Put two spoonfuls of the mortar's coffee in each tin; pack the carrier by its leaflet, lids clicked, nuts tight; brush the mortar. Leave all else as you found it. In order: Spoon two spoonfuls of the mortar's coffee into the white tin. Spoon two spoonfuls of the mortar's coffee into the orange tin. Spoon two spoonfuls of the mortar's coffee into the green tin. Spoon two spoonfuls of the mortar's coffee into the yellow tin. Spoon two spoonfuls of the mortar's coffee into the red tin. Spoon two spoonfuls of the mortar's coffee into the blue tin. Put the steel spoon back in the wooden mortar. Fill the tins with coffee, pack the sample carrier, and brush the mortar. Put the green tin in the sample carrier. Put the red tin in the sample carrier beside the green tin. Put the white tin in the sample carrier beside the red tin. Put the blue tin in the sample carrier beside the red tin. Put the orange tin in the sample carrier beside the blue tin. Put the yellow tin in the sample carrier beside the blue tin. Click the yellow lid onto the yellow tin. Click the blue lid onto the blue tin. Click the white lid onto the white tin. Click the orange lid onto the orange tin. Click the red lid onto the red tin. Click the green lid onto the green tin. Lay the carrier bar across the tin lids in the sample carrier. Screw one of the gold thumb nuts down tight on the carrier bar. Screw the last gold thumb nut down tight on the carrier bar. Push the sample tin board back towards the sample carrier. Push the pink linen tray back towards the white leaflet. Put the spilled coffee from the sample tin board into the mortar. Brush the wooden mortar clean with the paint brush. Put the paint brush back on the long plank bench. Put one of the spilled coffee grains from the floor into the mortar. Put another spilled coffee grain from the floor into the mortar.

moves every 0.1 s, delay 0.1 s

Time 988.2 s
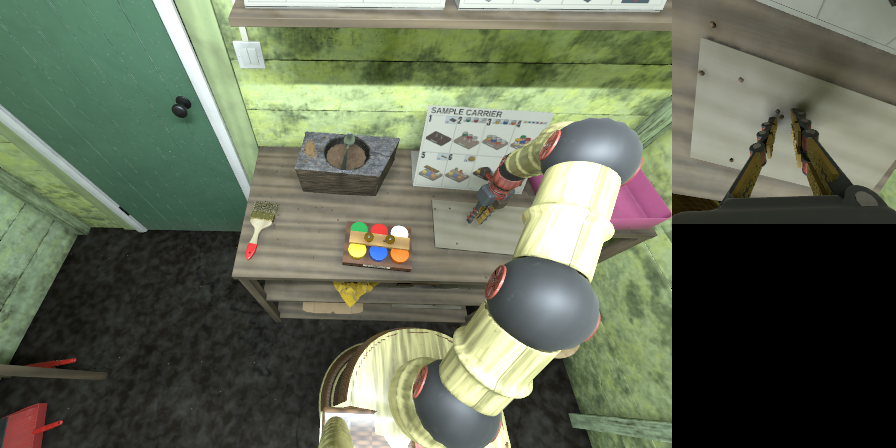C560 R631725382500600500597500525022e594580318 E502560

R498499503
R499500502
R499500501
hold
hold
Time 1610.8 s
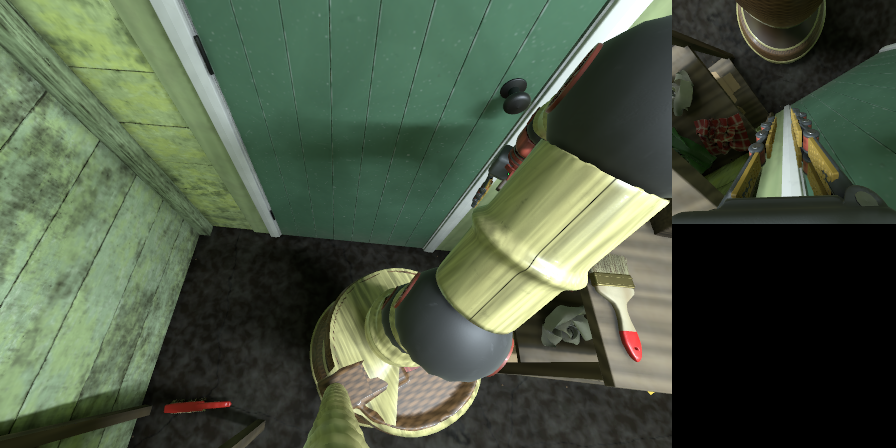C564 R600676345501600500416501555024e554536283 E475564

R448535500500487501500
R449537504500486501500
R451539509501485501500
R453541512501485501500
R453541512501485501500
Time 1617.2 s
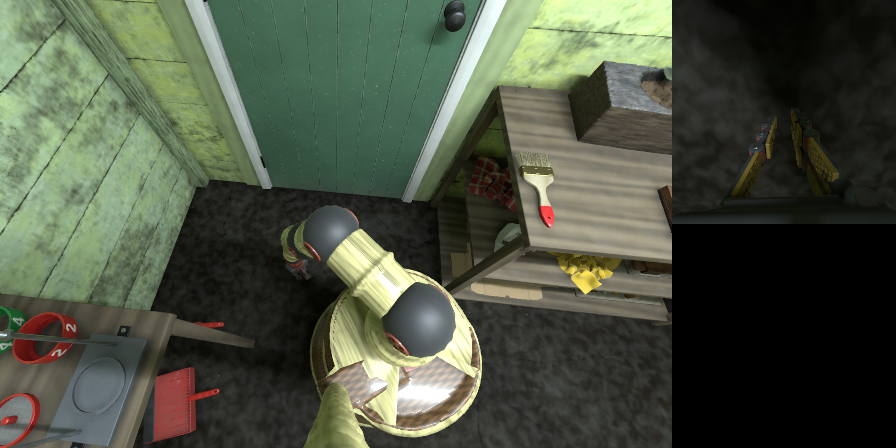C564 R462852348501600500427501432024e485684325 E475564

B469505500
B479504500
B489502500
B494499500
B490495500
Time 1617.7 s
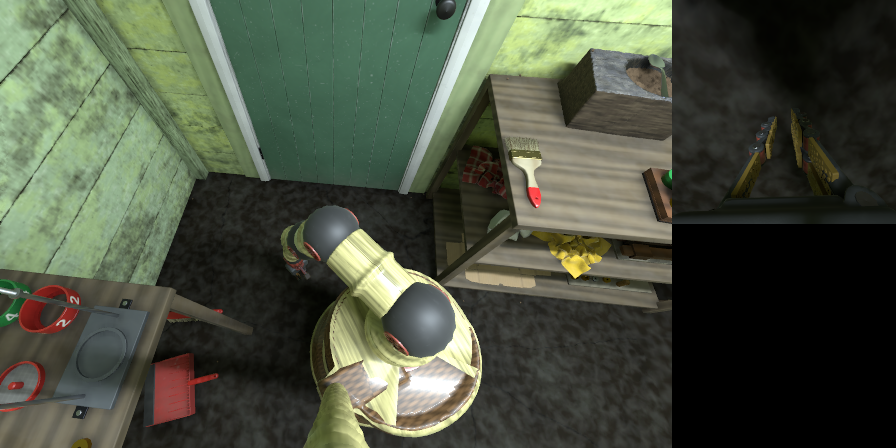C564 R463852348501600500427500432024e486684322 E475564

B480491500
B470487500
B460482499
B452479499
B447476500
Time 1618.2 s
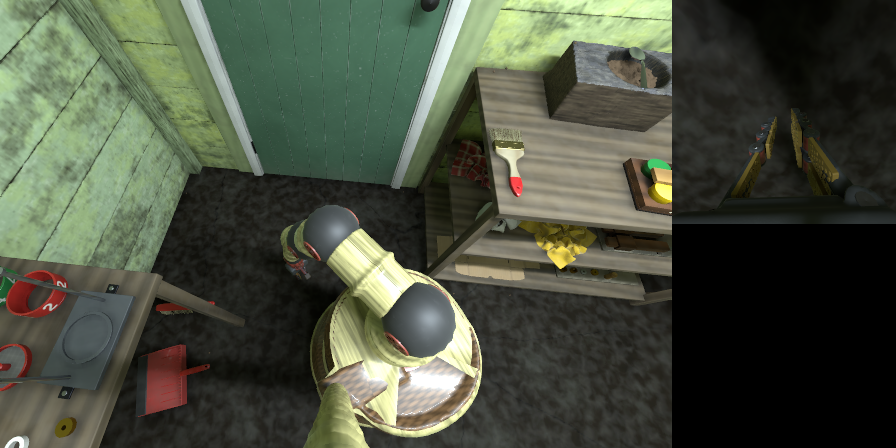C564 R463852347501600500427500432024e486683322 E475564

B443475500
B441474500
B441474500
B444475500
B448477499
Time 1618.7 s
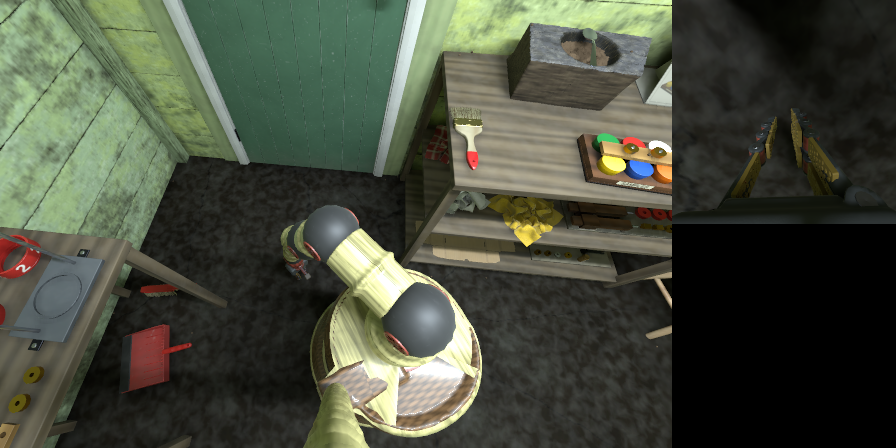C564 R462852348501600500427500432024e485684322 E475564

B455480499
B464484500
B473488500
B484493500
B494496500
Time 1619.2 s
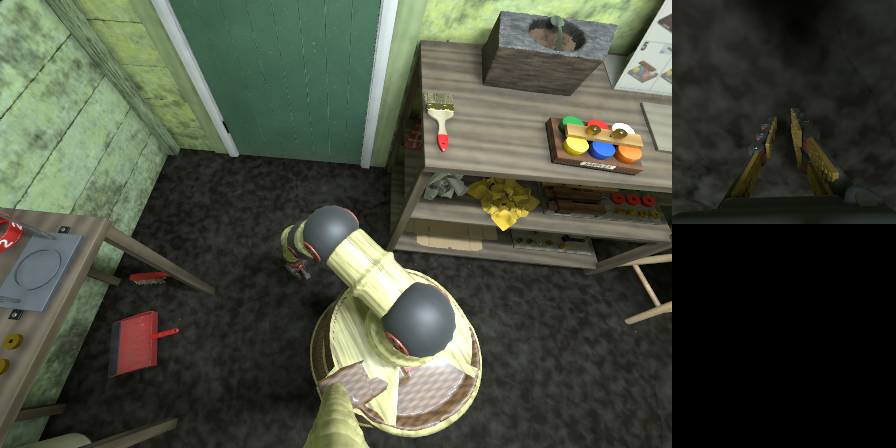C564 R461852348500600500427500432024e485684323 E475564

B496494500
B492486500
B486476500
B480468500
B476461500
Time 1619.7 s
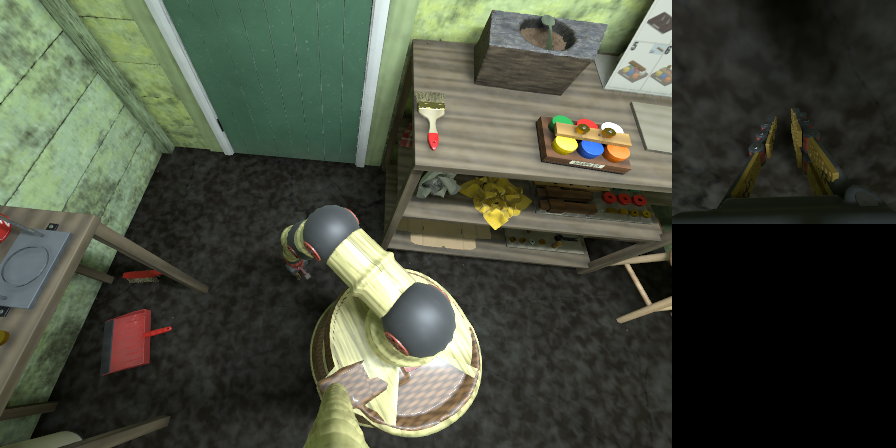C564 R463852348501600500427501432024e485684322 E475564

B472454500
B469449500
B467445499
B465443499
B465443500
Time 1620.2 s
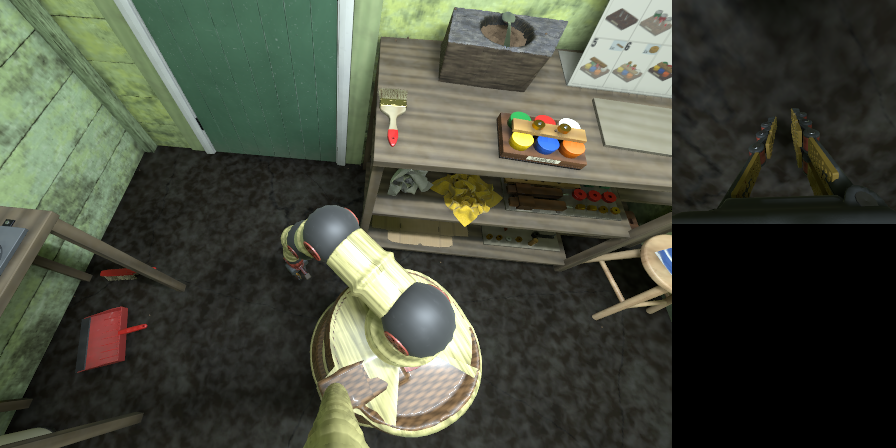C564 R463852348501600500427500432024e486684322 E475564

B466445500
B468448499
B471452499
B474458500
B478465500
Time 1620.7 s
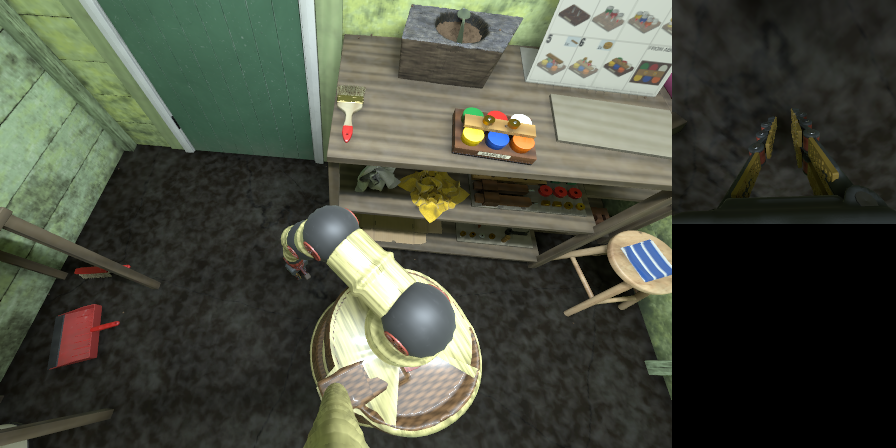C564 R462852348500600500427500432024e482684322 E475564

B484473500
B489481500
B494491500
hold
hold
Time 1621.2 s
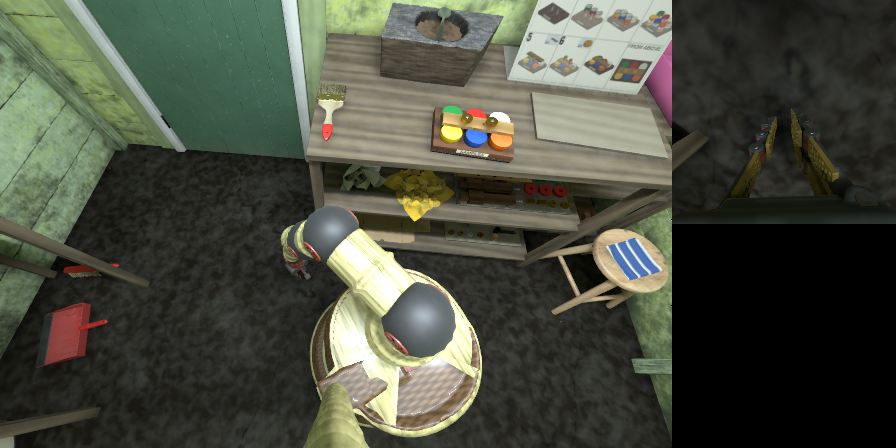C564 R461852348500600500427500432024e485684322 E475564

hold
hold
E497499
E483496
E465493
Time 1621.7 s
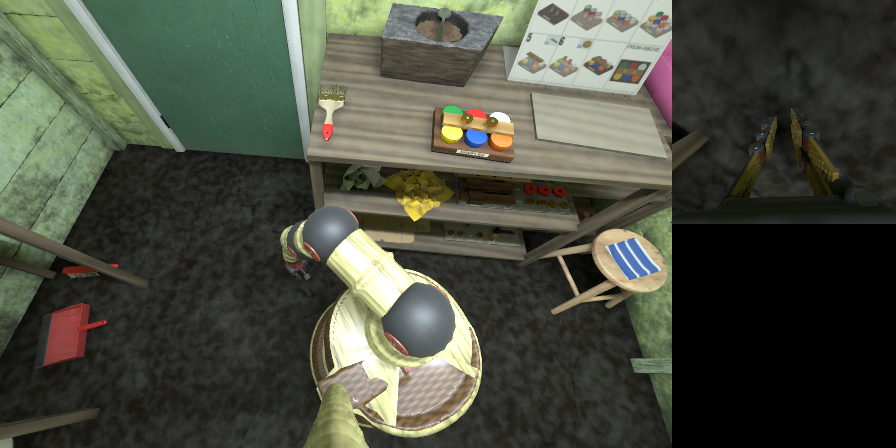C564 R461852347501600500427500432024e485684322 E474564

E457491
E467493
hold
hold
hold
